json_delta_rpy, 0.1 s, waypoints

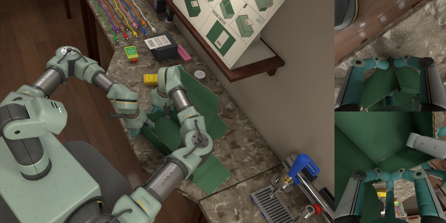R 554 124 71, 5 24 -97, -47 86 19, 0, tips 0 -8 130, 6 3 131, -7 3 131. L 463 127 16, 28 0 -96, 33 94 9, 13, tips 0 17 130, 9 -7 130, -12 -9 127. Base. Camera -51 -444 1075, 48 41 -77, 71 -70 7

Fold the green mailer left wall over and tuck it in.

{"right": {"position": {"x": -1.8, "y": 0.6, "z": -4.7}, "rotation": {"roll": -0.4, "pitch": -0.3, "yaw": 0.0}, "thumb": {"thumb_x": 0.0, "thumb_y": 2.1, "thumb_z": 0.4}, "index": {"index_x": -0.7, "index_y": -2.3, "index_z": -0.6}, "middle": {"middle_x": 3.3, "middle_y": -2.9, "middle_z": -0.5}}, "left": {"position": {"x": 1.2, "y": 3.7, "z": -2.2}, "rotation": {"roll": 0.0, "pitch": -0.3, "yaw": 0.1}, "grip": 0.00, "thumb": {"thumb_x": 0.0, "thumb_y": -15.6, "thumb_z": -9.9}, "index": {"index_x": -19.4, "index_y": 14.4, "index_z": -19.3}, "middle": {"middle_x": 13.6, "middle_y": 9.2, "middle_z": -8.3}}, "base": {"forward": -0.1, "left": -0.2, "turn_left": 0.0}}
